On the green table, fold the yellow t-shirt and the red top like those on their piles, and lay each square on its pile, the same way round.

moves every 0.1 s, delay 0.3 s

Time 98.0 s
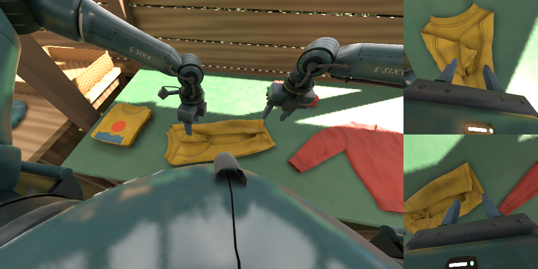C554 R563590332501600510599500485050e617521276 L491599329499600500530500595059e429507316 E509554

L504512498500491500500
L504516498500492500500
L504520497500493500500
L505521497500493499500e504520507
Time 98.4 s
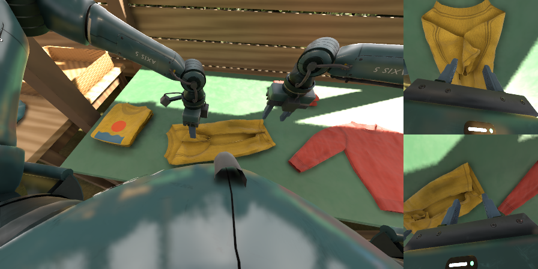C554 R563590332501600510599500485050e617521276 L493602328499600500514500599059e432509317 E509554

L504520498500494500500
L502512499500496500500
hold
hold
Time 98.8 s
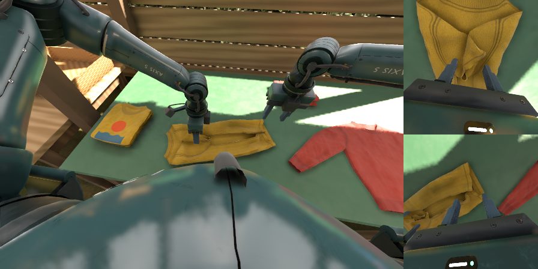C554 R563591332501600510599501485050e617522276 L495611327500600499503501600059e434516319 E509554

L500500500500500500486
hold
hold
hold
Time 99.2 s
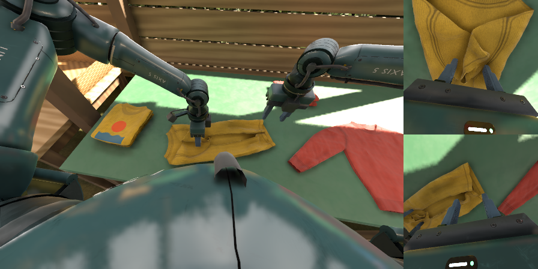C554 R563591332501600510599500485050e617522276 L496613327500600500500500600059e435516320 E509554

L499500500500500500485
hold
L500500500
hold
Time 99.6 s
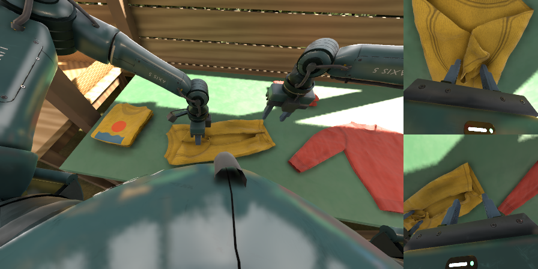C554 R563591332501600510599500485050e617522276 L496613327500600500500500600041e435516320 E509554

L500500500500500500490
L500500500500500500490
L500500500500500500493
hold
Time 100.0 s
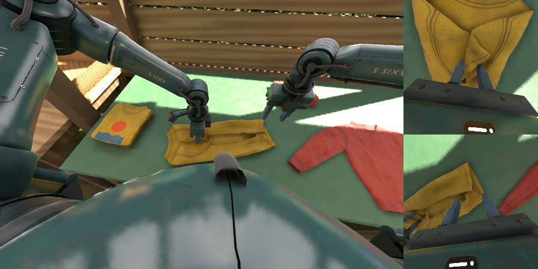C554 R563591332501600510599500485050e617522276 L496613327500600500500500600026e435516320 E509554

hold
hold
L500500500500500500493
L500500500500500500493
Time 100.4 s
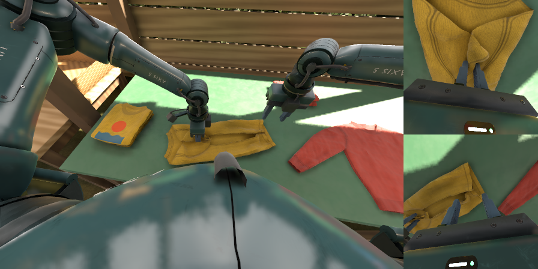C554 R563591332501600510599500485050e617522276 L496613327500600500500500600014e435516320 E509554

hold
L500500500500500500495
hold
hold
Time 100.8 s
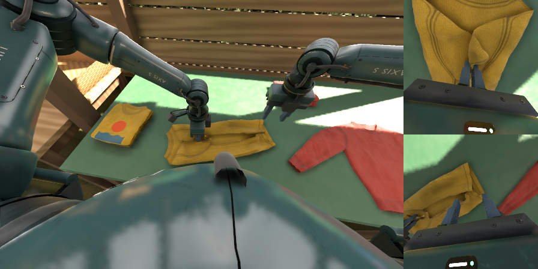C554 R563591332501600510599500485050e617522276 L496613327500600500500500600005e435516320 E509554

hold
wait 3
L500498498502500500500
L500497496504501500500
L500496495505501500500
